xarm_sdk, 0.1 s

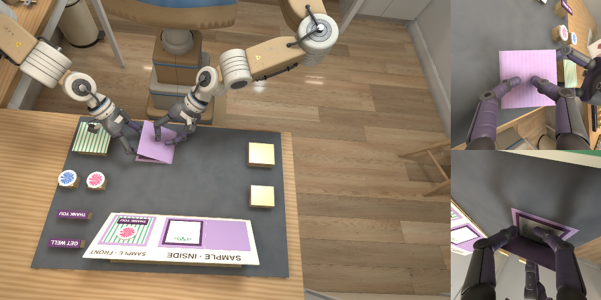R 488 -41 32, 29 53 -79, -94 0 -34, 24, tips 0 -21 146, 0 20 147. L 465 17 51, 41 -57 -71, -3 -79 62, 15, tips 0 16 146, 0 -16 146. Base. Camera 779 151 718, -40 7 -91, -4 99 10
right.set_servo_cartesian([487.6, -41.3, 32.1, -156.8, 30.2, -78.0])
right.set_gripper_position(165)
right.move_thumb(0.0, -21.2, 146.0)
right.move_index(0.0, 19.9, 146.6)
left.set_servo_cartesian([465.4, 17.1, 51.0, 139.0, -19.6, 14.3])
left.set_gripper_position(103)
left.move_thumb(0.0, 16.0, 145.7)
left.move_index(0.0, -15.9, 146.3)
base.move(0.0, 0.0, 0.0)

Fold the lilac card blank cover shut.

right.set_servo_cartesian([487.6, -41.6, 26.7, -156.8, 29.9, -78.1])
right.set_gripper_position(239)
right.move_thumb(0.0, -21.4, 146.3)
right.move_index(0.0, 30.6, 149.6)
left.set_servo_cartesian([465.5, 18.8, 49.6, 139.4, -19.6, 14.2])
left.set_gripper_position(104)
left.move_thumb(0.0, 15.5, 145.8)
left.move_index(0.0, -16.4, 146.2)
